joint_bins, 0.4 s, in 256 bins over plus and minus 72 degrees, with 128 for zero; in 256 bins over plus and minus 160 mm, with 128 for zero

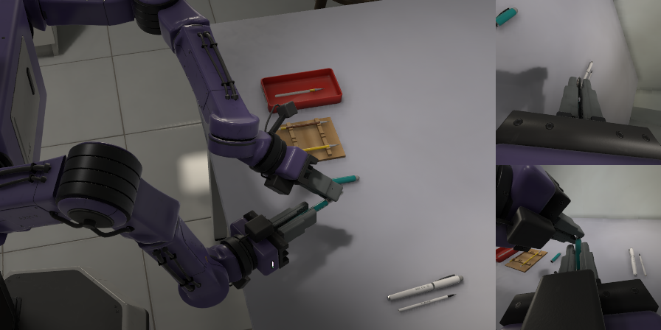R joints 132 21 2 119 156 -83 -163, 583 -179 895, 85 53 -1, 53 -84 8, 10. L joints 92 -3 85 73 20 82 110, 631 -139 904, 77 -12 -62, 42 -64 64, 9. Torso joints 633. Camera 423 -1019 1983, 5 66 -75, 100 -8 -1

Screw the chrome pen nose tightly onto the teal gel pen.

128 128 128 128 128 128 128 0 128 127 127 128 127 130 129 1 128
